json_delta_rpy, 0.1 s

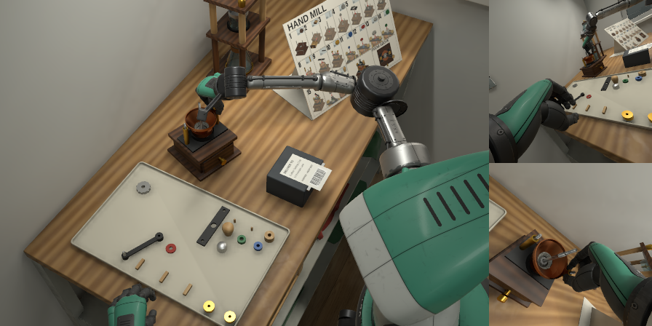R 589 -473 995, -8 -25 -96, 88 -47 5, 1, tips 15 36 124, 16 59 125, 6 45 63, -10 42 56, -22 42 51. L 564 85 968, 1 -55 -83, -41 76 -51, 16, tips 15 -32 124, 21 -62 125, 4 -62 125, -13 -63 122, -28 -65 109. Base. Camera 256 473 2004, 16 -61 -78, -97 -25 -1

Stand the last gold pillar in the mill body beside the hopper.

{"right": {"position": {"x": 0.2, "y": 0.0, "z": -1.8}, "grip": 0.00}}
